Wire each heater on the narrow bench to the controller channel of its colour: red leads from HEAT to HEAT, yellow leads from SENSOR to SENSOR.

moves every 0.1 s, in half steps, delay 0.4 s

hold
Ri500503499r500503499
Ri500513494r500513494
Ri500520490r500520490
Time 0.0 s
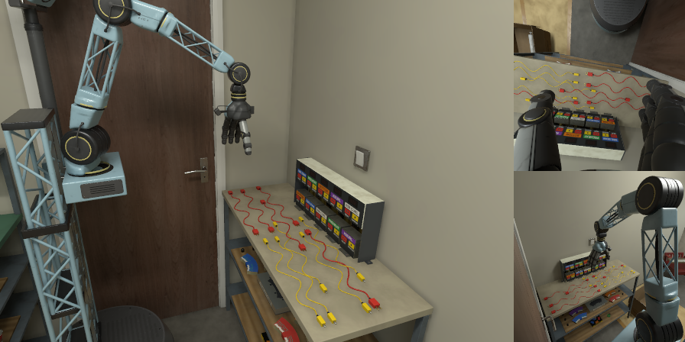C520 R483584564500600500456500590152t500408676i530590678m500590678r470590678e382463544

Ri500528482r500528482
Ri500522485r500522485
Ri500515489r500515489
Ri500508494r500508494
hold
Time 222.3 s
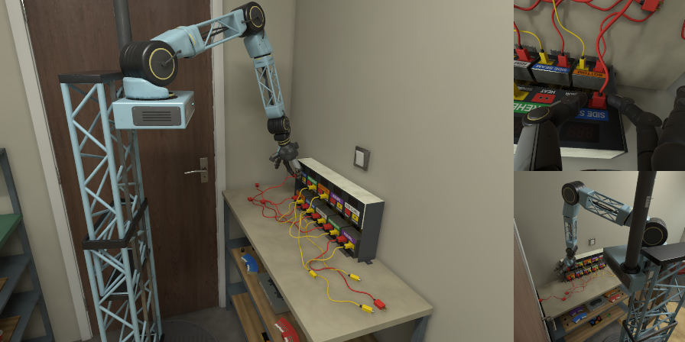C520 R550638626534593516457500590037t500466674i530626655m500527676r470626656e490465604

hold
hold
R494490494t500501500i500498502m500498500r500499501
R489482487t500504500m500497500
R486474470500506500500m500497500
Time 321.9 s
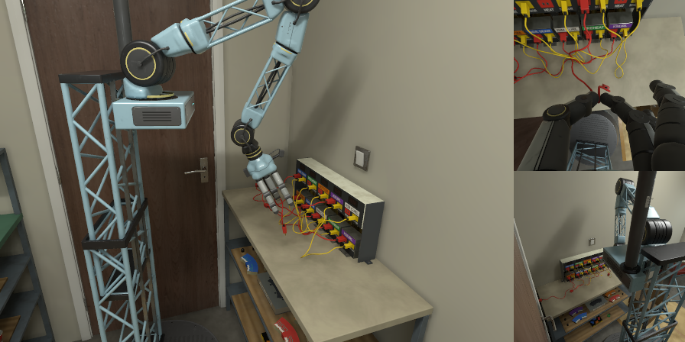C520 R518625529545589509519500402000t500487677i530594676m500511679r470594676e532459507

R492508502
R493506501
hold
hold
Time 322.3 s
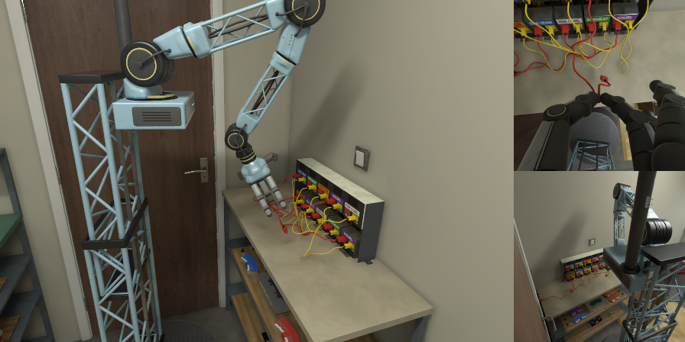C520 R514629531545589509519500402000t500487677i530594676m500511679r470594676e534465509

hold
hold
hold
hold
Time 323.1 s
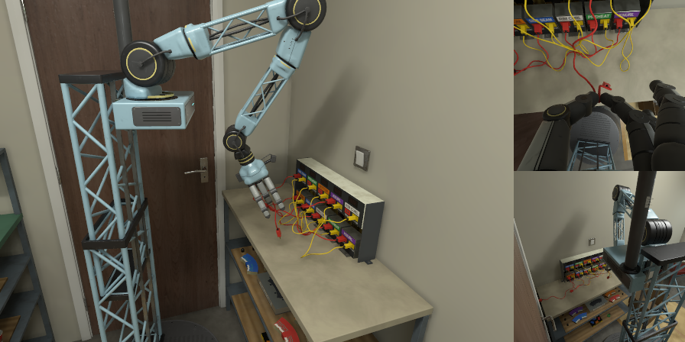C520 R513630531545589509519500402000t500487677i530594676m500511679r470594676e534466510

hold
hold
hold
hold
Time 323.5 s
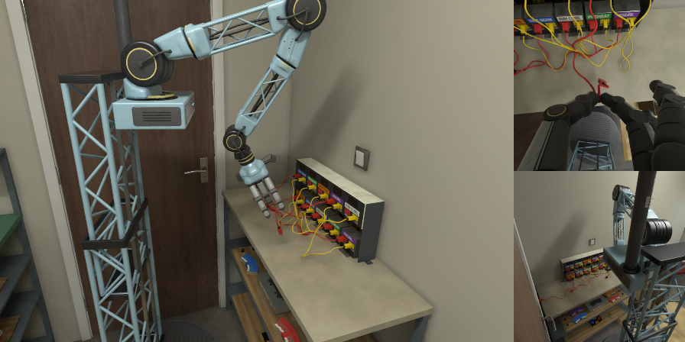C520 R513630531545589509519500402000t500487677i530594676m500511679r470594676e534466510

hold
hold
hold
hold
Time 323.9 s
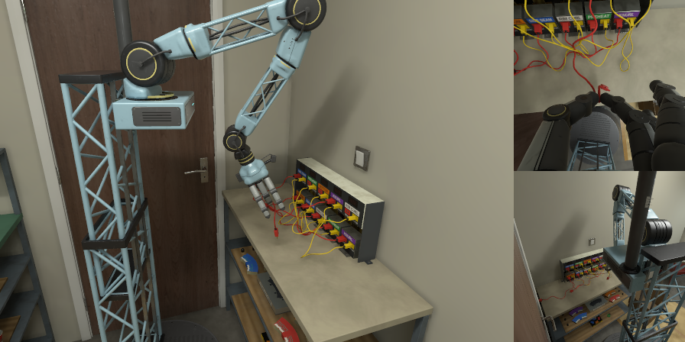C520 R513630531545589509519500402000t500487677i530594676m500511679r470594676e534466510

hold
hold
hold
hold
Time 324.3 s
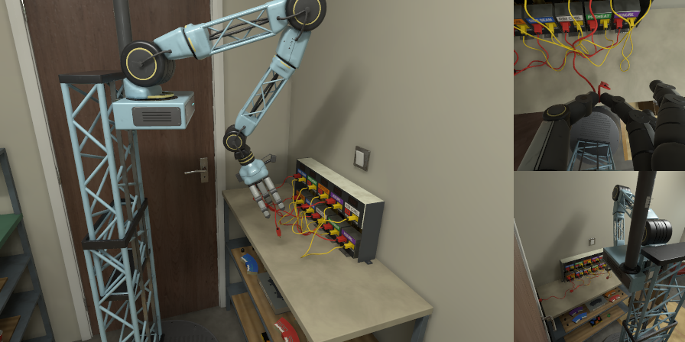C520 R513630531545589509519500402000t500487677i530594676m500511679r470594676e534466510

hold
hold
hold
hold
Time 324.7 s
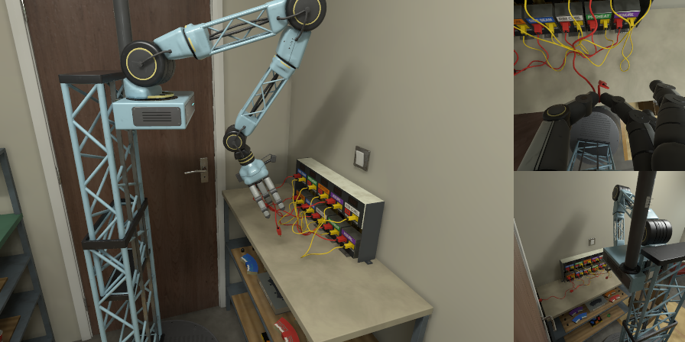C520 R513630531545589509519500402000t500487677i530594676m500511679r470594676e534466510

R504500497500504500500
R509500491499512502500
R515500485501518503500
R518502483500522504500
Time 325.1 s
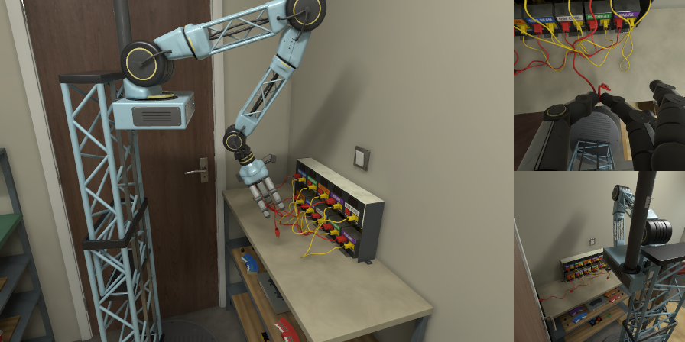C520 R513630531545589509519500402000t500487677i530594676m500511679r470594676e534466510

R521504482500526504500
R521504482500528504500
R522504480500526504500
R522506480500526504500
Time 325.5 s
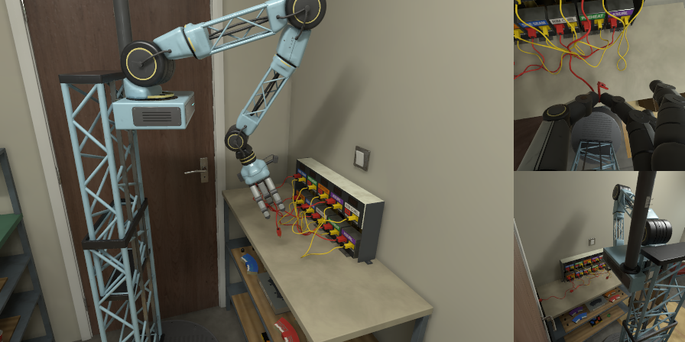C520 R515630529544590505512500401000t500487677i530594676m500511679r470594676e534465508

R522508480500528504500
R523512483500526504500
R521516486501526503500
R517520489501526503500
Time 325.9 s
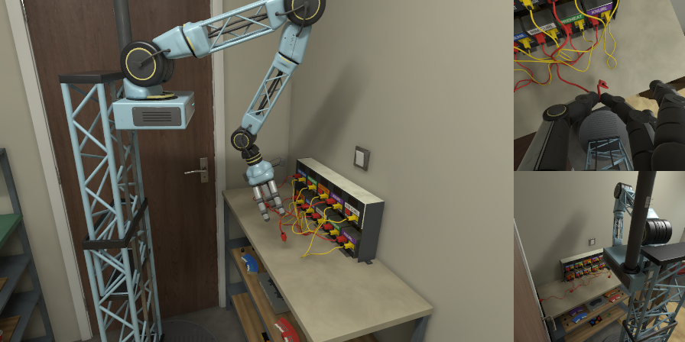C520 R520631525541591497492500400000t500487677i530594676m500511679r470594676e533462506

R511520492501520503500
R504520500499512502500
R495520509
R488520519
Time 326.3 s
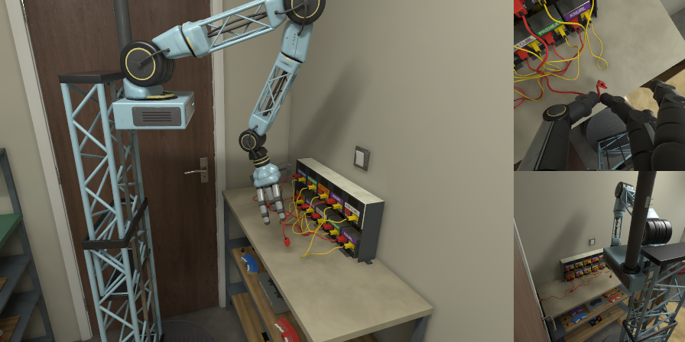C520 R524634521537592489472500404000t500487677i530594676m500511679r470594676e533462505

R482522525500500500500
R481526528
R476532533e514544533
R475534534e514548534
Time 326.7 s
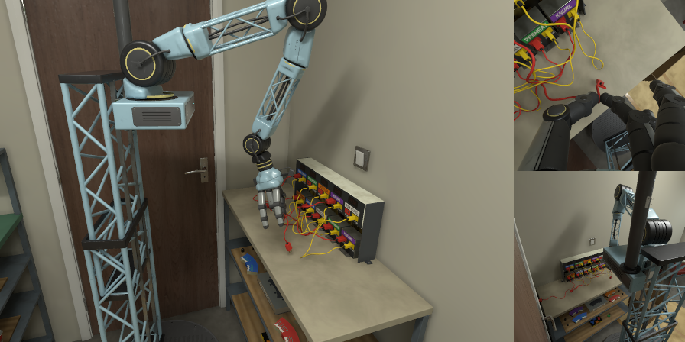C520 R525639521535593485462500408000t500487677i530594676m500511679r470594676e534466506

R475536534e513548536
R475536534
R475536534
R477538535
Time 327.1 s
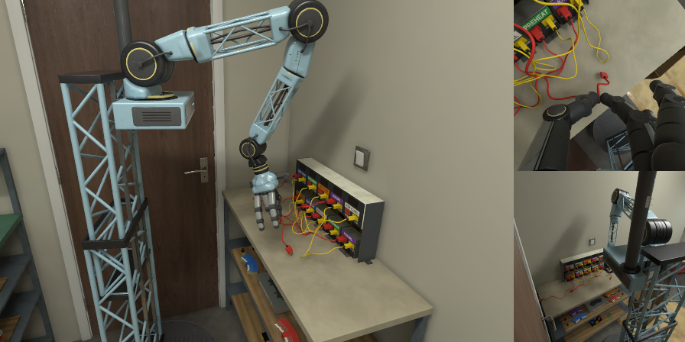C520 R521644527534593485462500408000t500487677i530594676m500511679r470594676e537475511

R478538533
R478538533
R476538533
R479540532
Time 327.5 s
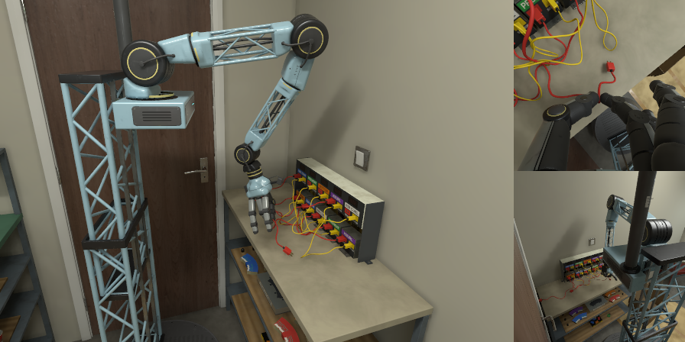C520 R515653535535593485461500408000t500487677i530594676m500511679r470594676e540489521

R479540532
R480540530
R484534526
R490528519
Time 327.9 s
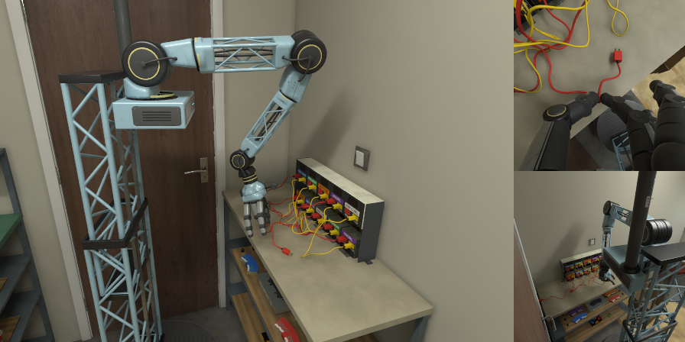C520 R510662542535593485462500408000t500487677i530594676m500511679r470594676e540500528

R491520513
R495512509
hold
hold
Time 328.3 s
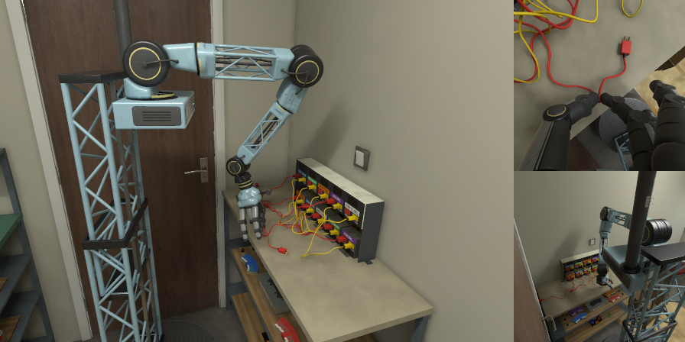C520 R507669548535593485461500408000t500487677i530594676m500511679r470594676e540508532

hold
hold
hold
hold
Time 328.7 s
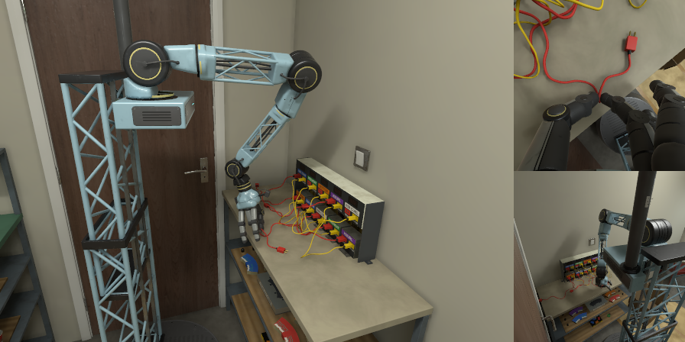C520 R506672550535593485462500408000t500487677i530594676m500511679r470594676e539511534

R498490499t500512495i500501499m500483492r500501500
R496476495t500504497i500510495m500492495r500510495
R491464484499504497500t500492499i500520489m500506498r500520489
R487460468498508492500t500485499i500520488m500514499r500522487
R493464444496510491500t500484500i500519487m500515500r500518488
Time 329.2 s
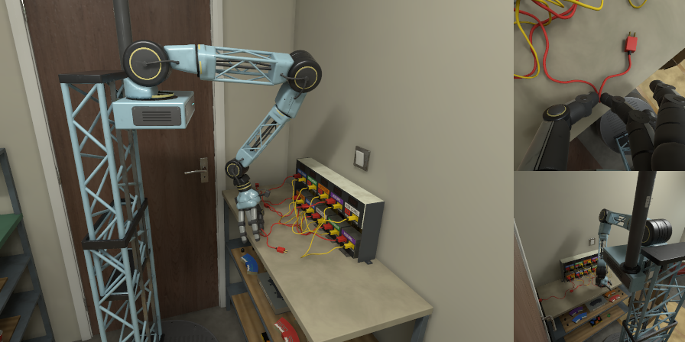C520 R506672550535593485462500408000t500487677i530594676m500511679r470594676e539511534

R503474422496510491500i500514489r500512490
R530484418496510491500t500495500m500504500e505484457
R555490430496510491500t500499500r500505496e503476461
R569496451495510493500r500503497
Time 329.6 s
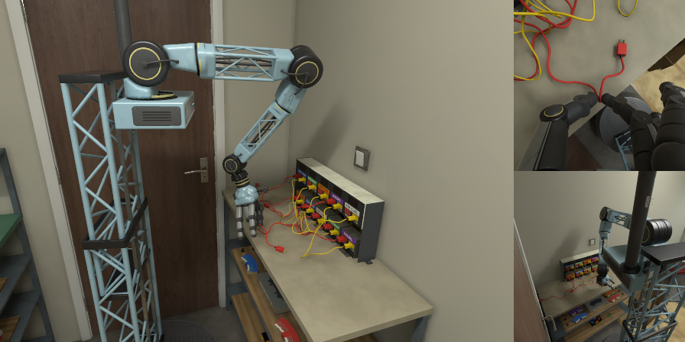C520 R504664545537591483458500409016t500480676i530613666m500518678r470615665e540506530

R569504469495510493500r500505496
R558514481493510492500
R541522490493508492500
R524526497495506493500
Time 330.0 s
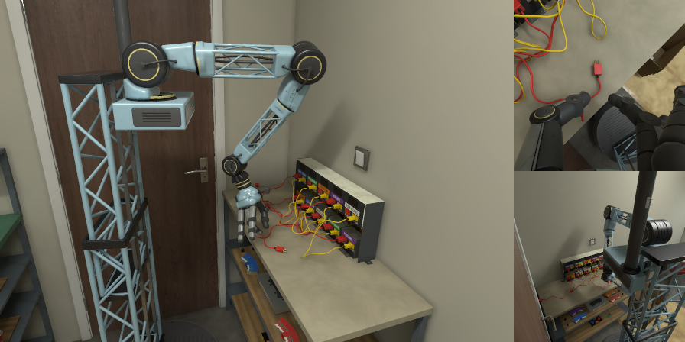C520 R512661529541588478451501413030t500472676i530624657m500526678r470621660e541502521

R512524499497506494500
R504518500
R502512501
R500508500
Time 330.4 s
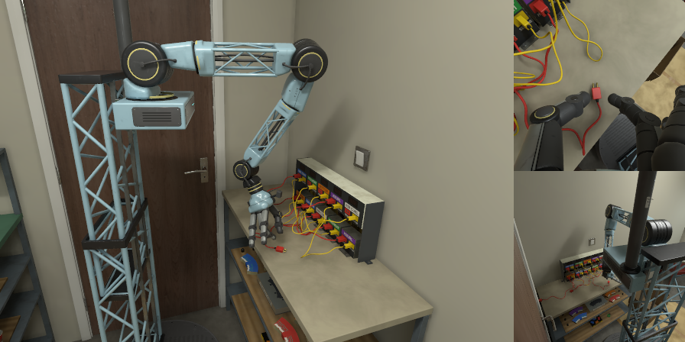C520 R523665525544585471446500416030t500472676i530624657m500526678r470625657e541505521

R500504500
hold
hold
R496514500503496504500
